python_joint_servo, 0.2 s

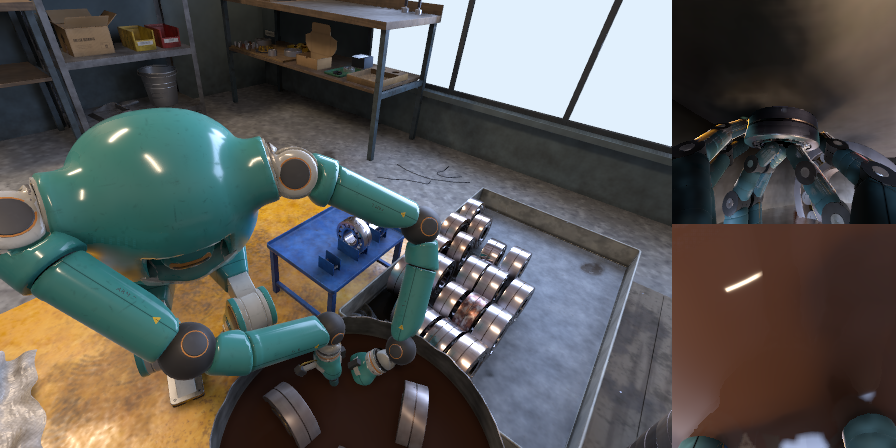R joints 104 -10 -92 53 59 -71 -84, 360 229 224, 2 1 -100, -100 1 -2, 4, tips 0 -10 144, 12 11 147, -12 11 147. L joints 72 74 -81 88 -47 43 -34, 361 237 209, -31 -63 -71, 90 -44 -1, 72, tips 0 43 145, 12 -45 146, -12 -46 147. Torso joints 73. Base. Camera 773 -31 1114, -68 42 -60, 50 87 5
right.servo_j([1.818, -0.175, -1.614, 0.919, 1.031, -1.237, -1.467])
right.gripper.move(0.004)
right.move_thumb(0.000, -0.010, 0.144)
right.move_index(0.012, 0.011, 0.147)
right.move_middle(-0.012, 0.011, 0.147)
left.servo_j([1.265, 1.286, -1.421, 1.539, -0.823, 0.755, -0.596])
left.gripper.move(0.072)
left.move_thumb(0.000, 0.043, 0.145)
left.move_index(0.012, -0.045, 0.146)
left.move_middle(-0.012, -0.046, 0.147)
torso.move(0.073)
base.move(0.000, 0.000, 0.000)

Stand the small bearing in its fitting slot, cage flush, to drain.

right.servo_j([1.757, -0.186, -1.541, 0.877, 0.959, -1.261, -1.018])
right.gripper.move(0.045)
right.move_thumb(0.000, -0.035, 0.151)
right.move_index(0.012, 0.022, 0.150)
right.move_middle(-0.012, 0.034, 0.152)
left.servo_j([1.260, 1.285, -1.414, 1.532, -0.811, 0.764, -0.609])
left.gripper.move(0.057)
left.move_thumb(0.000, -0.003, 0.129)
left.move_index(0.012, -0.005, 0.138)
left.move_middle(-0.012, -0.007, 0.138)
